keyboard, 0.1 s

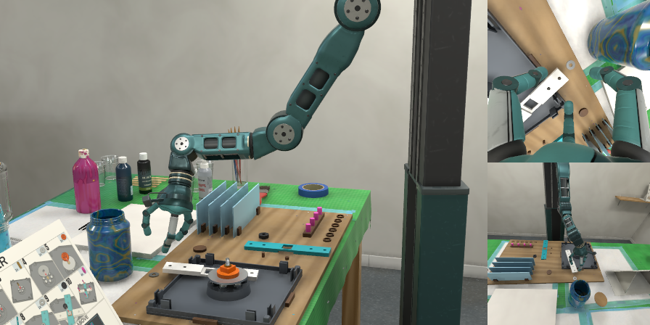R -224 621 1616, -32 94 13, -17 -19 97, 77, tips 0 -47 153, 40 23 153, -40 23 153. Base. Camera 753, -1 25 97, 100 3 0

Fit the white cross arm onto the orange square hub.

> d13 f4 w3 k3 e6 l3
